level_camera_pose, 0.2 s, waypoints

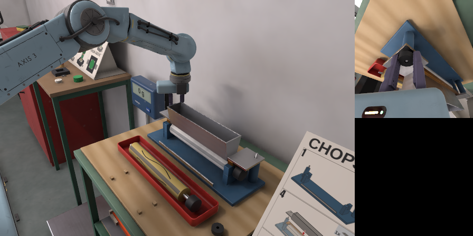R 11 418 842, 0 100 0, 99 0 10, 25. Base. Camera 533, 0 49 87, 100 -1 0
R503605460500600500599500510025 B500500500

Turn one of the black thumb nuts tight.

R503605460500600500600500509035
